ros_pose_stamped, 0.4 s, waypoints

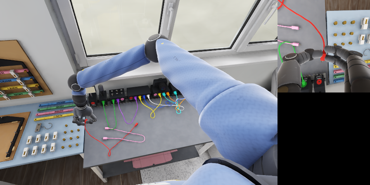R 666 233 119, -2 13 -99, 20 97 13, 3, tips 0 -14 157, 15 10 160, -15 13 160. Base. Head -16 49. Camera 134 43 960, 63 -21 -75, -28 -96 4
pose: {position: {x: 0.6659, y: 0.2327, z: 0.1187}, orientation: {x: -0.101, y: -0.993, z: -0.065, w: 0.016}}
gripper: {position: 0.0033}
thumb: {thumb_x: 0.0000, thumb_y: -0.0144, thumb_z: 0.1574}
index: {index_x: 0.0152, index_y: 0.0099, index_z: 0.1600}
middle: {middle_x: -0.0152, middle_y: 0.0129, middle_z: 0.1604}
base: {forward: 0.0000, left: 0.0000, turn_left: 0.000}
head: {pan: -0.284, tilt: 0.851}

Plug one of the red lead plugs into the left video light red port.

pose: {position: {x: 0.7679, y: 0.1964, z: 0.0875}, orientation: {x: -0.032, y: -0.996, z: -0.079, w: 0.022}}
gripper: {position: 0.0000}
thumb: {thumb_x: 0.0000, thumb_y: 0.0052, thumb_z: 0.1445}
index: {index_x: 0.0152, index_y: -0.0070, index_z: 0.1491}
middle: {middle_x: -0.0152, middle_y: -0.0061, middle_z: 0.1495}
